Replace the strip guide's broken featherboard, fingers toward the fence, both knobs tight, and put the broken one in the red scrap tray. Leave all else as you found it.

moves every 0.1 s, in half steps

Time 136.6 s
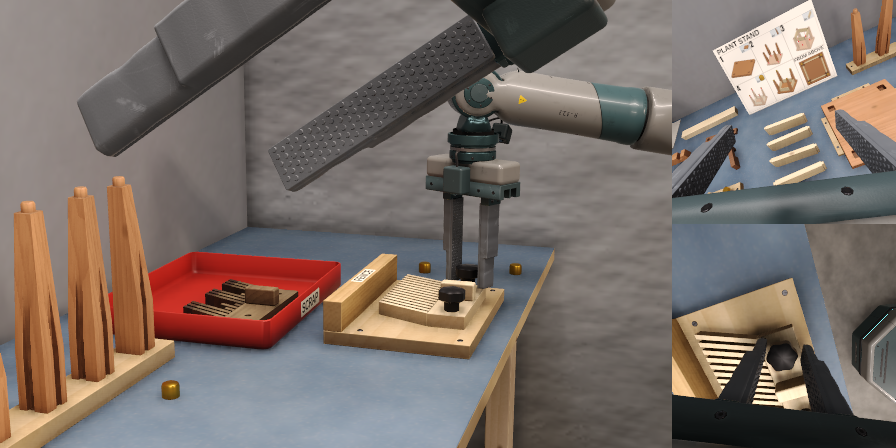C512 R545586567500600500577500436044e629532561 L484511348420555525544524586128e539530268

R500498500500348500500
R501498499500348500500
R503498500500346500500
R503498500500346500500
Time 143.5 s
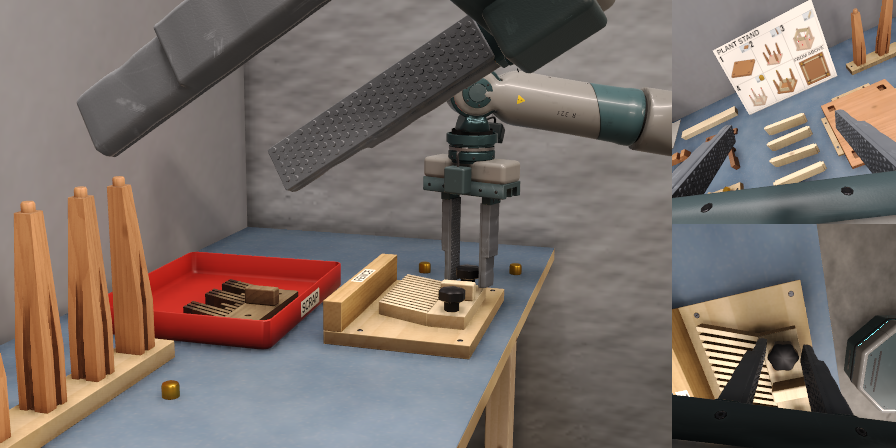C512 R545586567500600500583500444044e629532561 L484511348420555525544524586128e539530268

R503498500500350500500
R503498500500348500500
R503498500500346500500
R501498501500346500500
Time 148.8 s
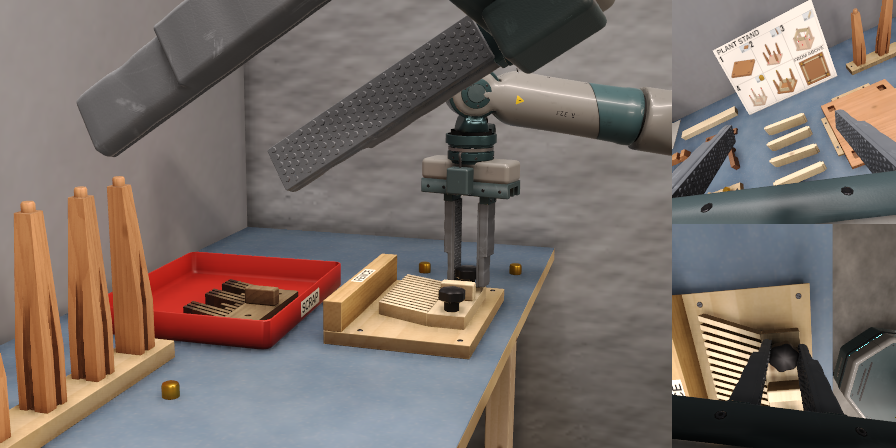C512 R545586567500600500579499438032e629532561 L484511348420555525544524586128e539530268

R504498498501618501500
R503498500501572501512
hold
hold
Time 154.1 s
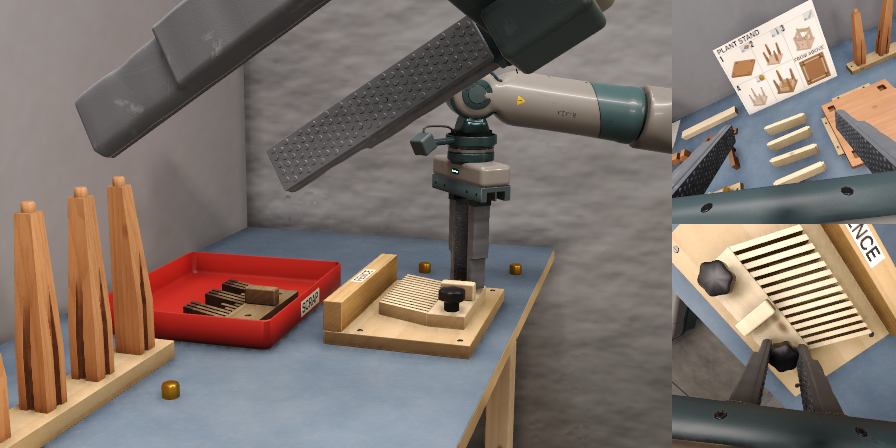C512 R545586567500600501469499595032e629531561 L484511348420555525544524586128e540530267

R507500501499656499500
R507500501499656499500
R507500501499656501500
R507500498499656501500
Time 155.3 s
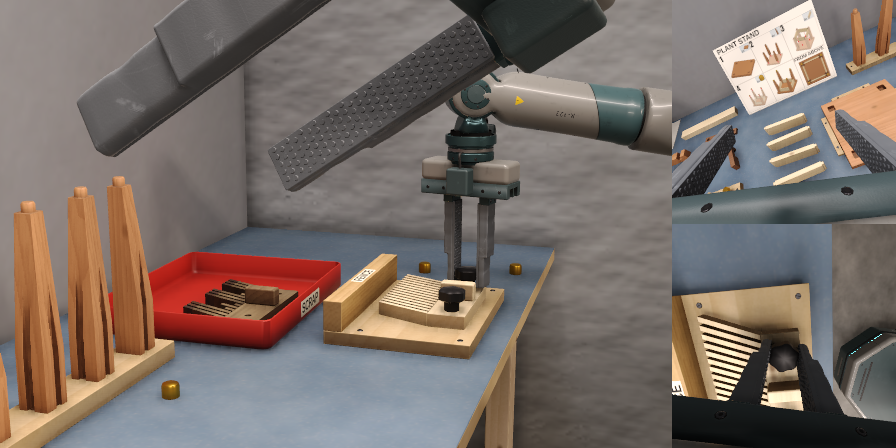C512 R545587567501600500578499438032e629532561 L484511348420555525544524586128e539530268

R504500498501618501500
R504500498501572501512
hold
R501498499
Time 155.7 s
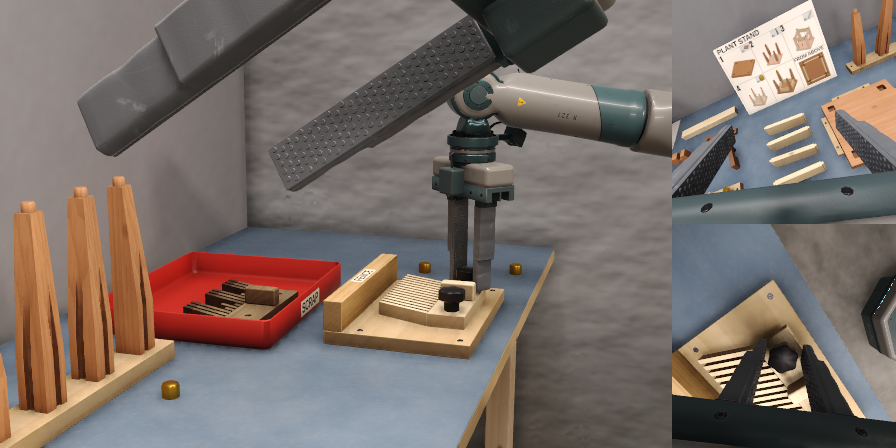C512 R545587567500600500547500412044e629532561 L484511348420555525544524586128e539530268

hold
hold
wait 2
R503498500499452501500
R503498500499406501500
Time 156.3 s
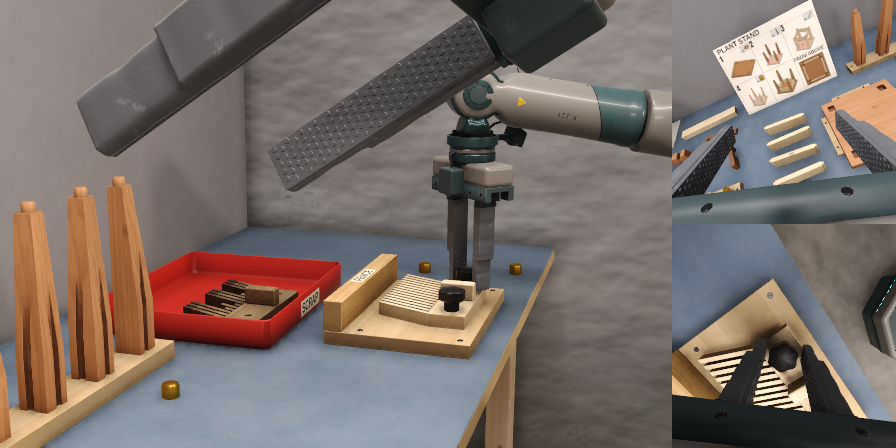C512 R545587567500600500550500413044e629532561 L484511348420555525544524586128e539530268

R501498501500368500500
R501498501500356500500
R503498500500352500500
R503498500500350500500e496492499 Le501498499
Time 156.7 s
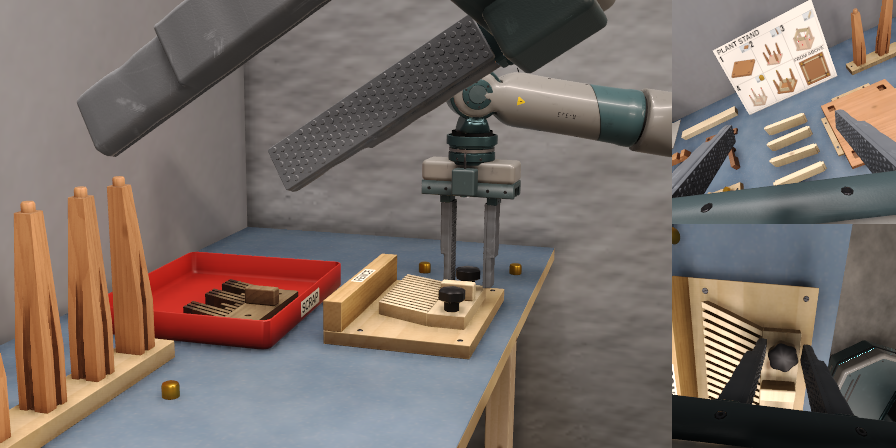C512 R545587567500600499596500471044e629532561 L484511348420555525544524586128e539530268

R503498500500348500500
R503498500500348500500
R503498500500348500500
R501498499500350500500
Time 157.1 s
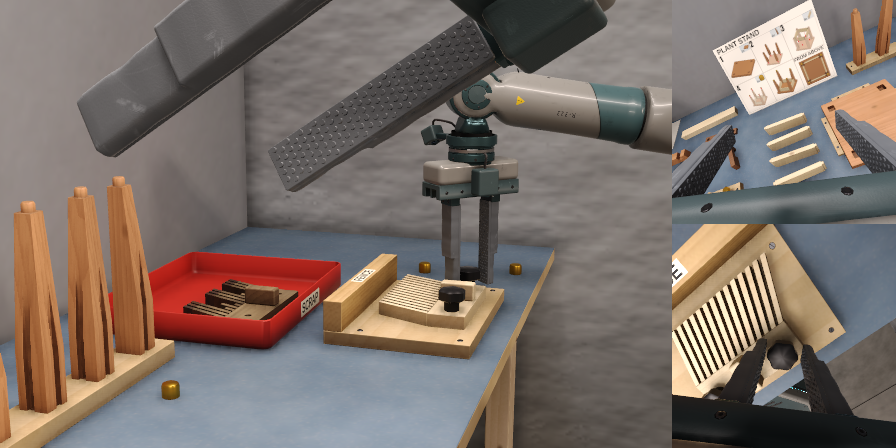C512 R545587567501600500585499552044e629531561 L484511348420555525544524586128e540530267

R501498499500350500500
R501498501500348500500
R501498501499348501500
R501498501499348501500
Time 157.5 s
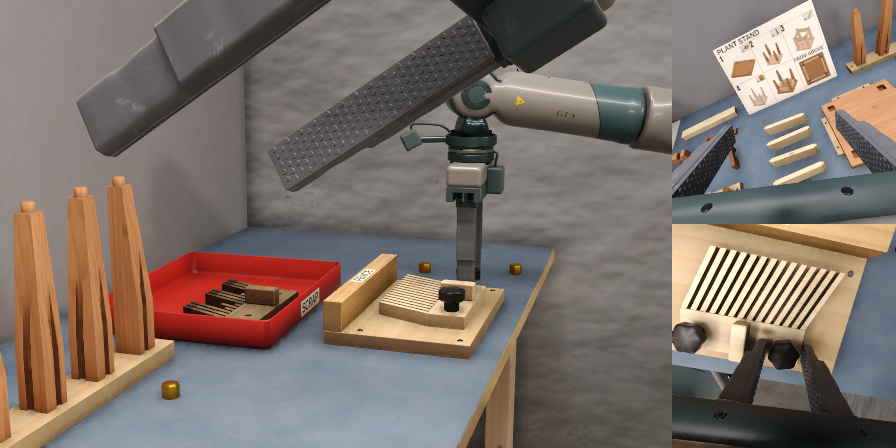C512 R545587567501600500518499598044e629531561 L484511348420555525544524586128e540530267

R503500500500350500500
R503500500500350500500
R503498500500350500500
R503498500500348500500e500494500 Le501498499
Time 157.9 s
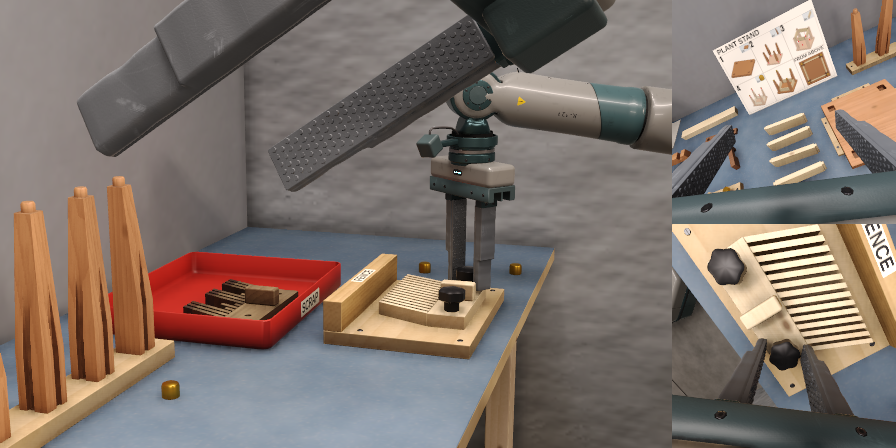C512 R545587567500600501439500579044e629531561 L484511348420555525544524586128e540530267

R503498500500348500500
R503498500500348500500
R501498499500350500500
R500498500500350500500
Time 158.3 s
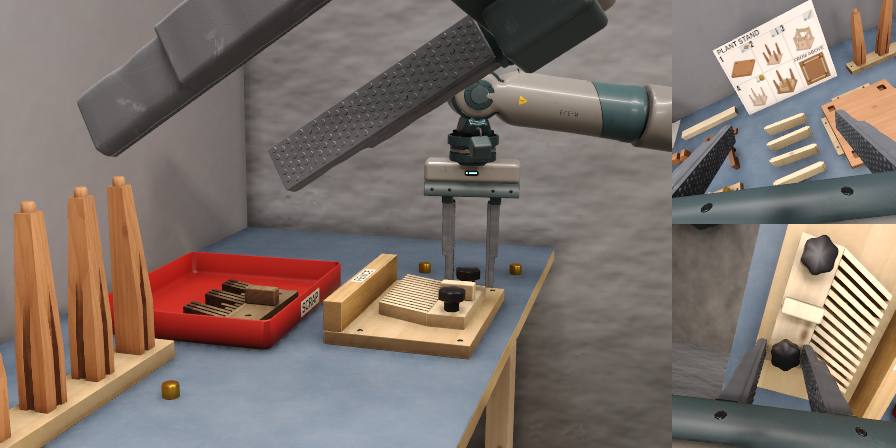C512 R545587567500600501400500507044e630530561 L484511348420555525544524586128e540530267

R500498500500350500500
R503500500500348500500
R503500500500352500500
R503500500500386500500
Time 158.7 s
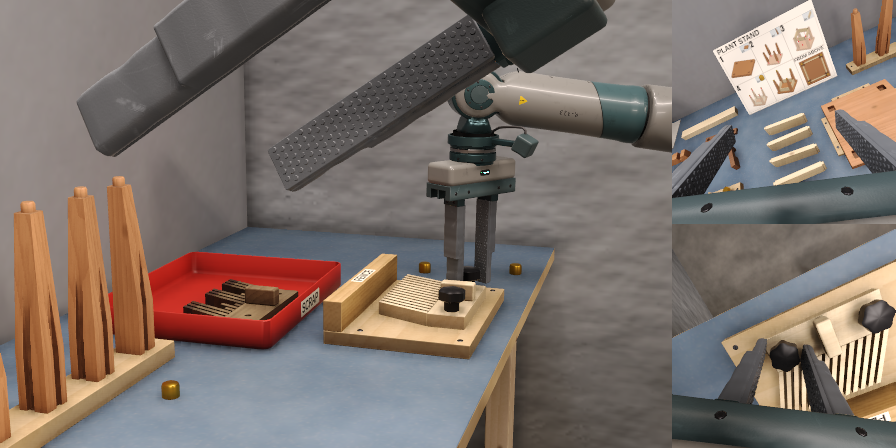C512 R545587567499600500428500431044e630531561 L484511348420555525544524586128e540530267

R503498500500432500460
R503498500500470500460
R501498499500490500460
R503498500500498500490
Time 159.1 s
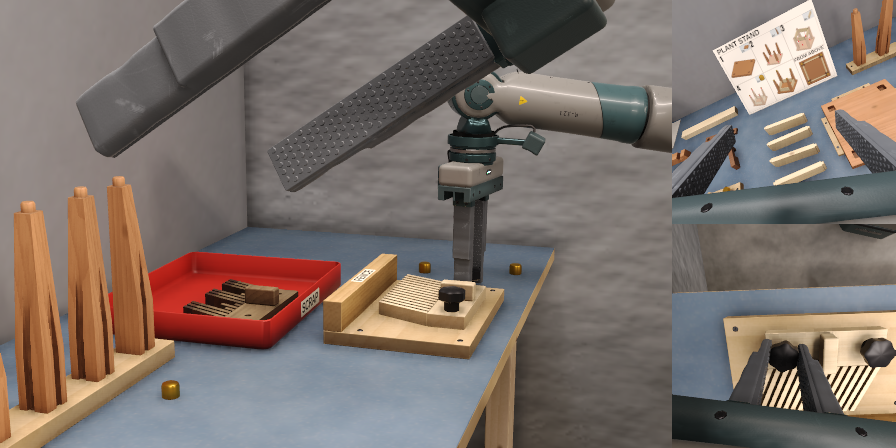C512 R545587567499600500451499413032e630531561 L484511348420555525544524586128e540530267

R503498500500500500490
R503498500501500499490
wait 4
R504498501500548500500
R504498501500594500500
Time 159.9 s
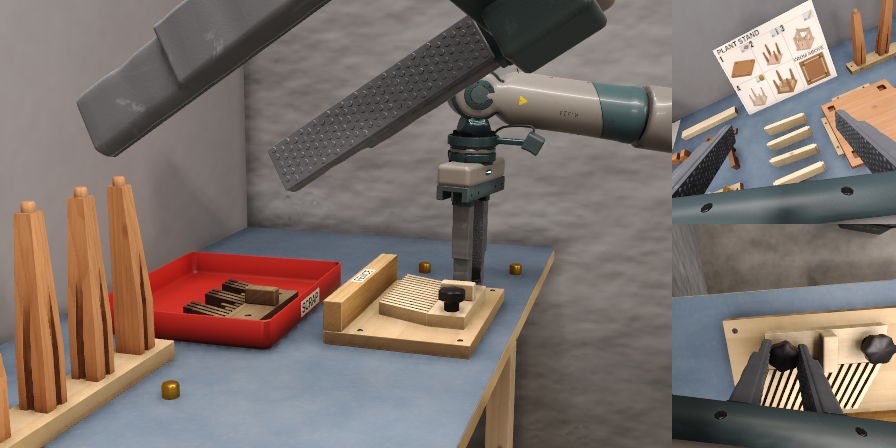C512 R545587567499600500442499419032e630531561 L484511348420555525544524586128e540530267

R504498501500632500500
R504498501500644500500
R503498503500650500500
R504498501500652500500
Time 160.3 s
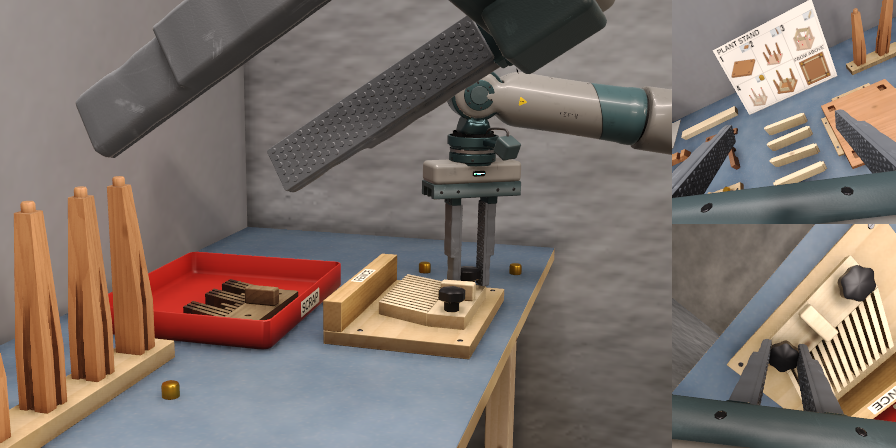C512 R545587567499600500401499483032e630531561 L484511348420555525544524586128e540530267

R504498501500652500500
R504498501500652500500
R504498501500652500500
R506498503500654500500e493500499
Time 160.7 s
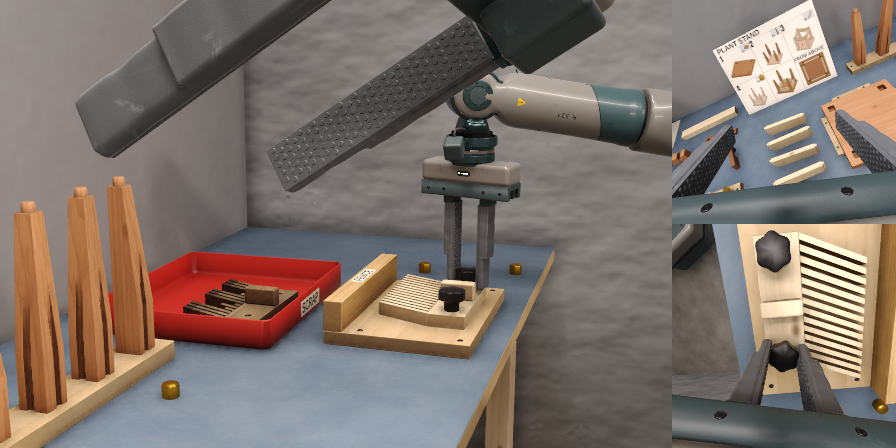C512 R545587567500600501422499562032e629532561 L484511348420555525544524586128e540530267

R506498503500654500500
R506498503500652500500
R507498501500652500500
R507498501500652500500
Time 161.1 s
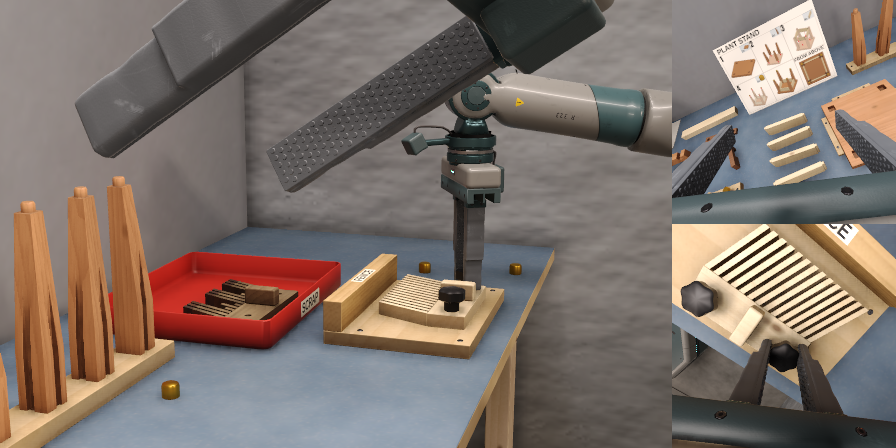C512 R545587567500600501494499600032e629532561 L484511348420555525544524586128e540530267

R506498500500652500500
R506498500500652500500e497498500
R506498500500652500500
R506498500500654500500
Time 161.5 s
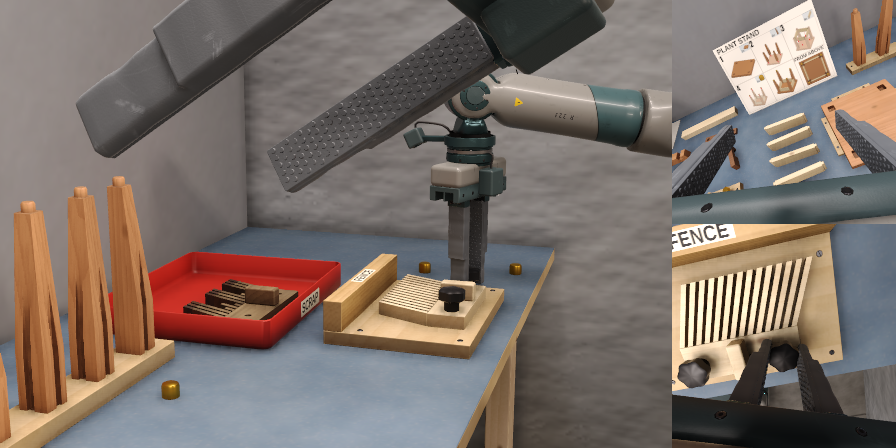C512 R545587567501600500570499571032e628532561 L484511348420555525544524586128e540530267

R506498500500654500500
R506498500500652500500
R506498500500652500500
R506498500500652500500
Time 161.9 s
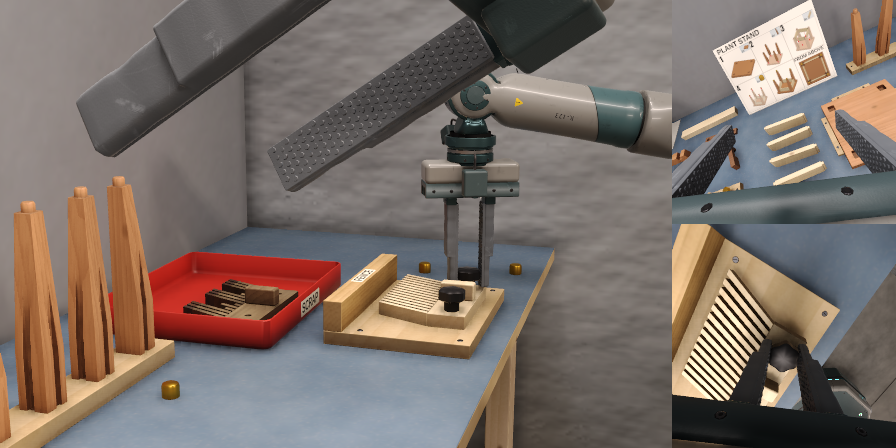C512 R545587567501600499600499495032e628533561 L484511348420555525544524586128e540530267

R504498498500652500500
R504498498500654500500
R504498498501652501500
R504498498500618500500
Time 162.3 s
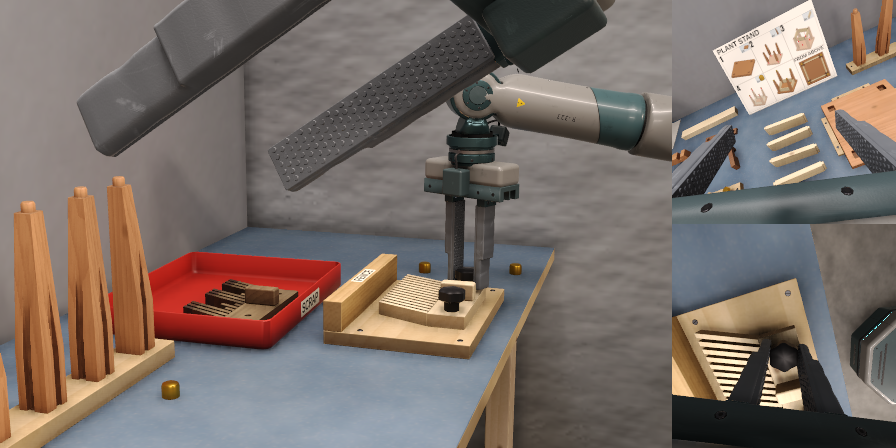C512 R545587567500600500565500424033e629534561 L484511348420555525544524586128e540530267

R506498500500574500511
hold
R503498500
hold
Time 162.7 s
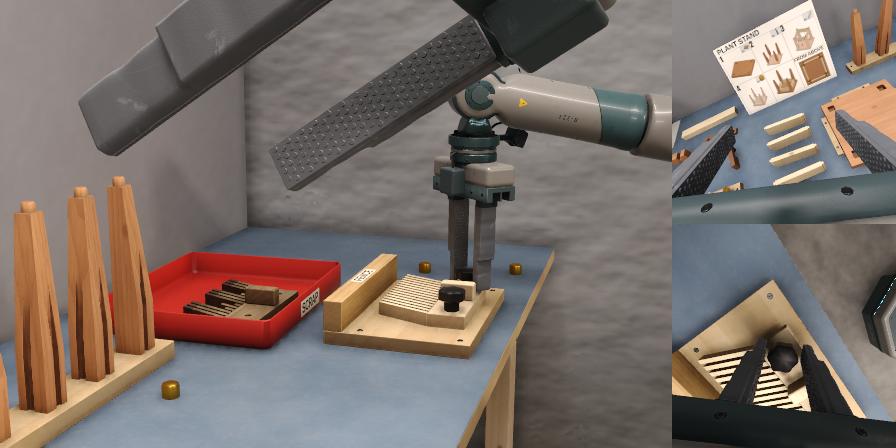C512 R545587567500600500546500411044e629534561 L484511348420555525544524586128e540530267

hold
hold
hold
R503474500500500500506
R503450500500498500514
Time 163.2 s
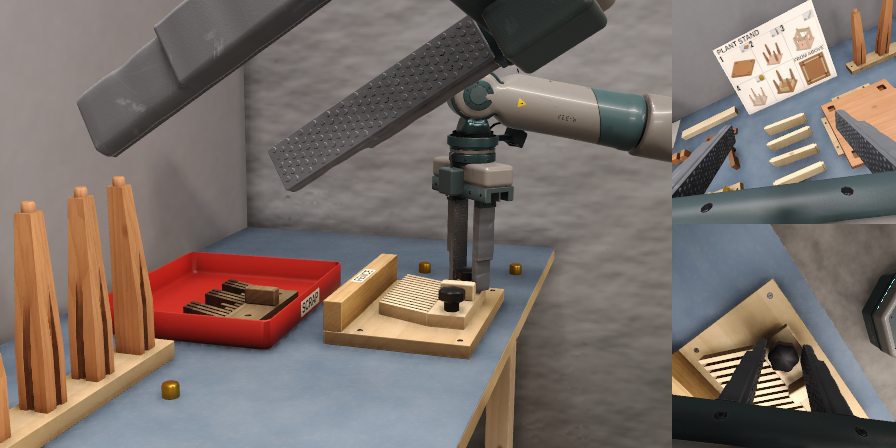C512 R545586567500600500546500411049e629534561 L484511348420555525544524586128e540530267

R507422496503488503500
R511412491507476507506
R519414485515460511500e533456509
R523422481519446515506e549464512
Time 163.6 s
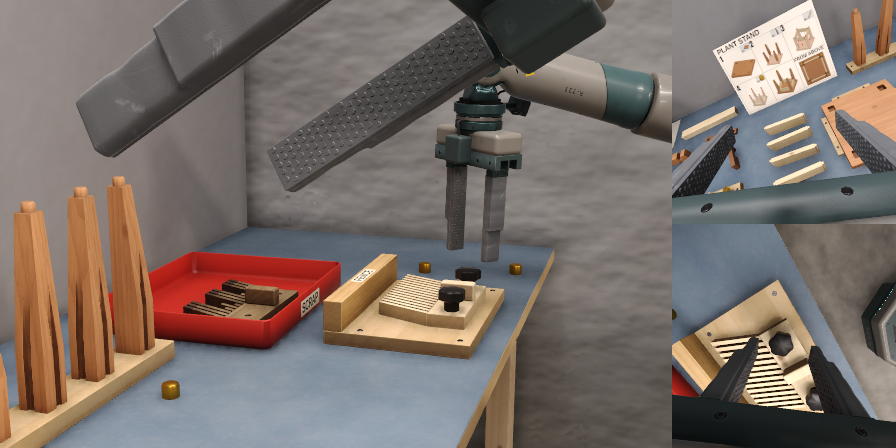C512 R546574566497600503555504417064e631528561 L484511348420555525544524586128e540530267

R526432478522438515500
R527440476526434513505
R527442476527434512500
R527444476529434510505
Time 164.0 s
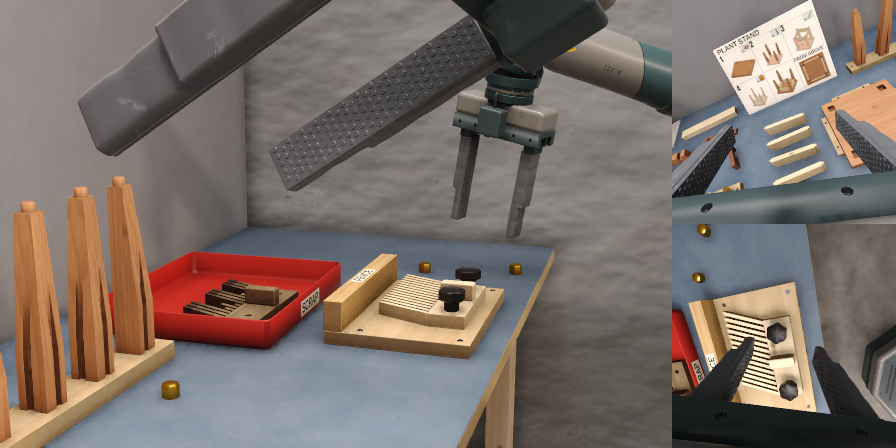C512 R550564563486598514580520443075e640524563 L484511348420555525544524586128e540530267

R526446478529438507500
R525452479527446506500
R518468487519464504500
R510482493
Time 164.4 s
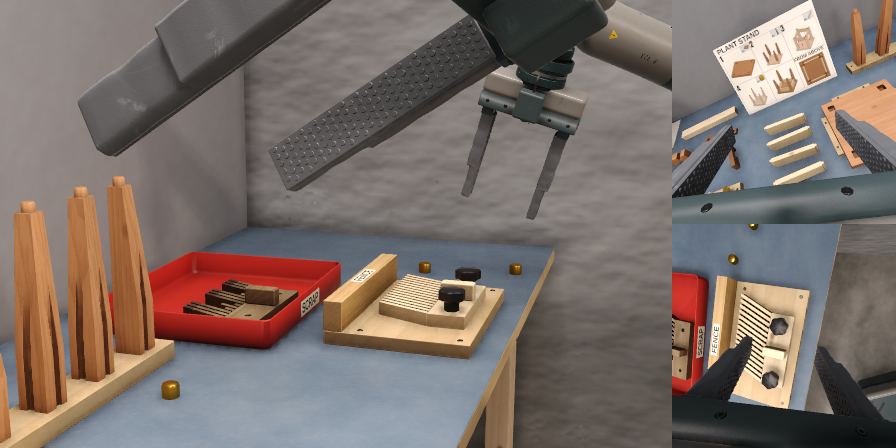C512 R554556559476594523592529473080e647522564 L484511348420555525544524586128e540530267

R506492497504492501500
hold
R503498500
hold
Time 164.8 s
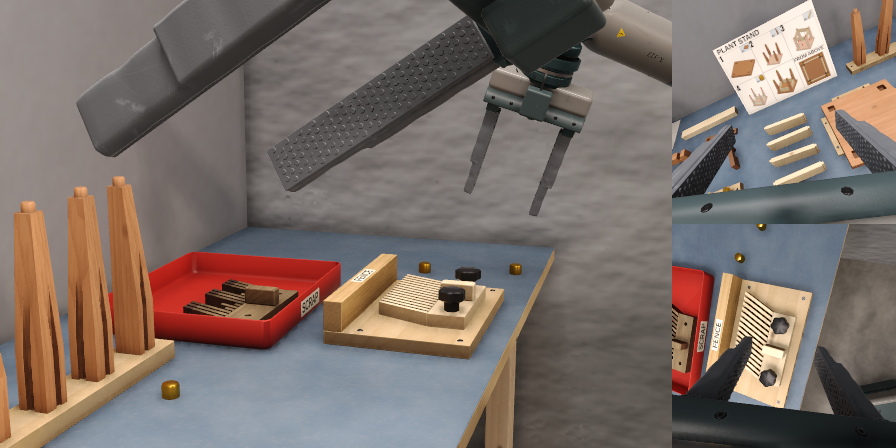C512 R554555559475594524593530477080e648521565 L484511348420555525544524586128e540530267

hold
hold
hold
hold
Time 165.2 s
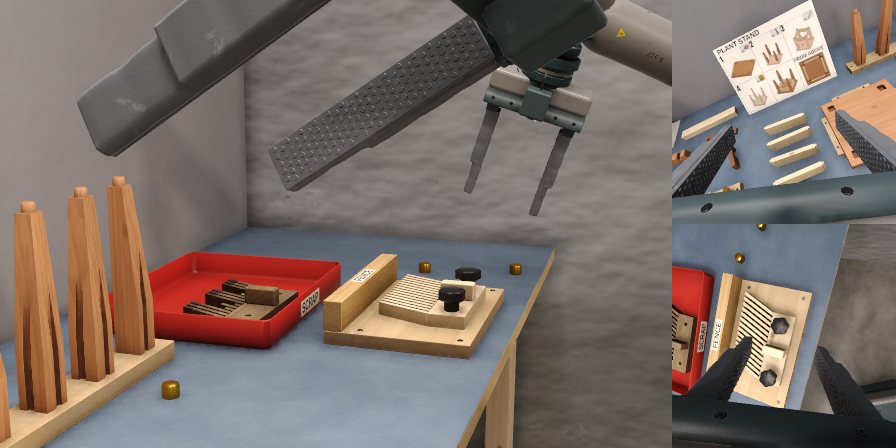C512 R554555559475594524593530477080e648521565 L484511348420555525544524586128e540530267

hold
hold
hold
hold
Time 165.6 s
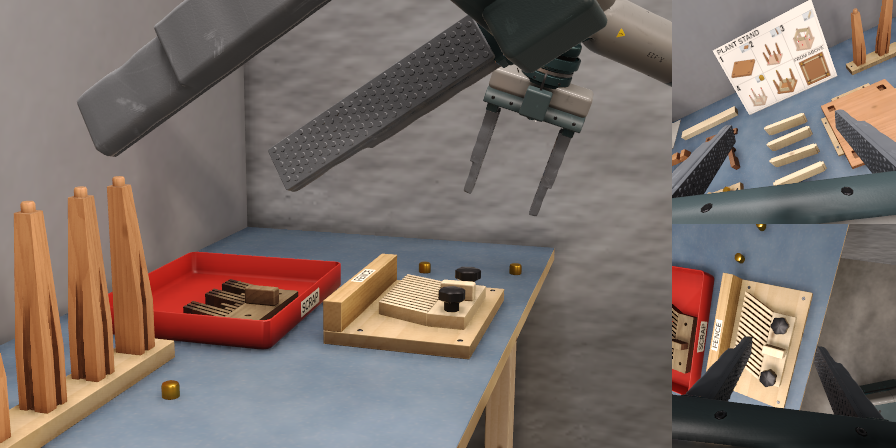C512 R554555559475594524593530477080e648522565 L484511348420555525544524586128e540530267

done
